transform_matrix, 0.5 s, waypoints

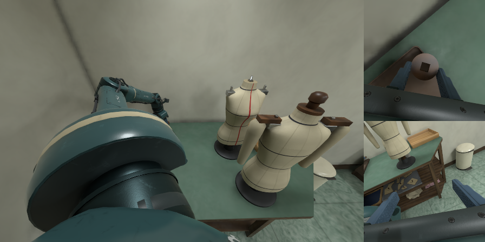R 320 -315 912, 57 71 -42, 75 -66 -9, 110. L 302 731 788, 26 5 -97, 18 -98 0, 52. Base. Head 61 37. Camera 72 76 1310, 39 70 -60, 87 -49 0
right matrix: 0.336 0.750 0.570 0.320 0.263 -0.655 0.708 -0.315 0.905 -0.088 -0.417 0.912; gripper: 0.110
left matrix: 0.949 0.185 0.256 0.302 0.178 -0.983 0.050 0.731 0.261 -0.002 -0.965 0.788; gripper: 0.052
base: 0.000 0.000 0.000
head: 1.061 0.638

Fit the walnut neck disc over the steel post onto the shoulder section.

right matrix: 0.336 0.750 0.570 0.319 0.263 -0.655 0.708 -0.315 0.905 -0.088 -0.417 0.912
left matrix: 0.949 0.185 0.256 0.329 0.178 -0.983 0.048 0.696 0.260 0.000 -0.966 0.822; gripper: 0.042
